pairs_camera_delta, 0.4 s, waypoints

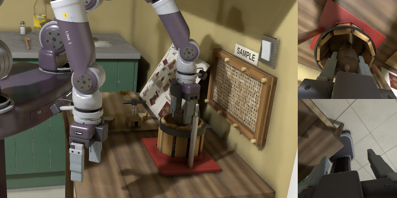R -151 163 971, -7 94 33, -26 30 -92, 94. L 108 58 1320, -8 94 33, -57 -31 76, 47. Base. Camera 624, 7 -94 -33

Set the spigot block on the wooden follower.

R: position x=-1 y=+0 z=+0 | L: position x=+2 y=+5 z=-1 rotation rx=+0.0 ry=-0.3 rz=-0.7 grip=-10 | base forward=+0 left=+0 turn_left=+0.0
